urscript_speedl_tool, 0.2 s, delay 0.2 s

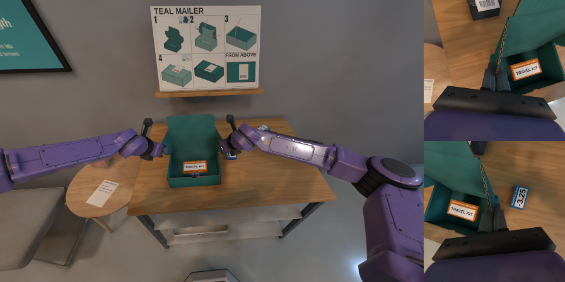R 46 510 470, -29 79 53, 88 0 48, 7. L -206 509 451, 21 79 57, 94 0 -35, 6. Base. Head -5 45. Camera 664, 0 71 70, 100 0 0

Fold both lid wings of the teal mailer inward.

speedl(in_tool([-0.049, -0.032, 0.005, -0.29, 0.52, 0.42]), a=5) # right
rq_move(239) # right
speedl(in_tool([-0.053, 0.033, 0.008, 0.35, 0.53, -0.38]), a=5) # left
rq_move(245) # left
set_base([0.000, 0.000, 0.00])
set_head([0.00, 0.00])
